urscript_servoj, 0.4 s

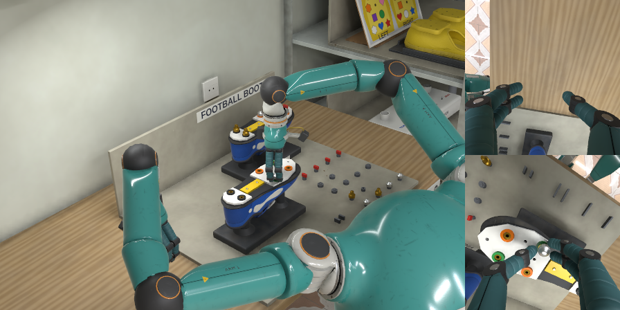R joints 154 37 -94 82 -55 88 116, 472 50 173, 0 0 -100, -74 67 0, 17, tips 0 -17 146, 12 16 146, -12 19 146. L joints 141 122 -83 114 -68 112 49, 349 458 177, 0 -1 -100, 91 41 0, 62, tips 0 40 145, 12 -39 146, -12 -39 147. Torso joints 333. Base. Camera -741 850 1076, 76 -42 -50, -51 -86 -5
servoj([2.6793, 0.6498, -1.6343, 1.4394, -0.9606, 1.5318, 2.0220]) # right
rq_move(220) # right
set_thumb([0.000, -0.017, 0.146]) # right
set_index([0.012, 0.016, 0.146]) # right
set_middle([-0.012, 0.019, 0.146]) # right
servoj([2.4688, 2.1374, -1.4461, 1.9835, -1.1820, 1.9571, 0.8559]) # left
rq_move(129) # left
set_thumb([0.000, 0.040, 0.145]) # left
set_index([0.012, -0.039, 0.146]) # left
set_middle([-0.012, -0.039, 0.147]) # left
set_torso([0.333])
set_base([0.000, 0.000, 0.0000])

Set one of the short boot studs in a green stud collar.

servoj([2.5920, 0.6452, -1.4983, 1.4342, -1.0573, 1.6089, 1.2127]) # right
rq_move(215) # right
set_thumb([0.000, -0.019, 0.146]) # right
set_index([0.012, 0.018, 0.146]) # right
servoj([2.4677, 2.1382, -1.4479, 1.9845, -1.1827, 1.9551, 0.8553]) # left
rq_move(128) # left
set_thumb([0.000, 0.041, 0.145]) # left
set_base([0.000, 0.000, -0.0001])
